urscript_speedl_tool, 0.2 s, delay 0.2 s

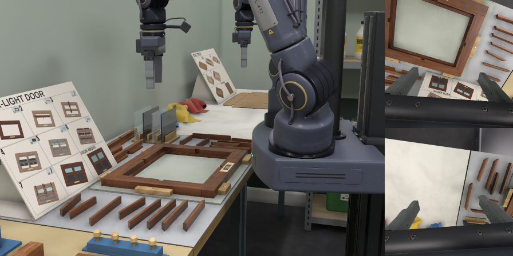R 195 178 1880, 0 100 0, -11 0 -99, 110. L -104 174 1328, 0 100 0, -11 0 -99, 110. Base. Camera 460, 0 22 97, 100 1 0

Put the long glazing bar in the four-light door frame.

speedl(in_tool([-0.136, 0.076, 0.050, 0.00, 0.00, -0.22]), a=5) # right
rq_move(93) # right
speedl(in_tool([-0.006, 0.136, 0.056, -0.01, 0.00, 0.59]), a=5) # left
rq_move(93) # left
set_base([0.000, 0.000, 0.00])
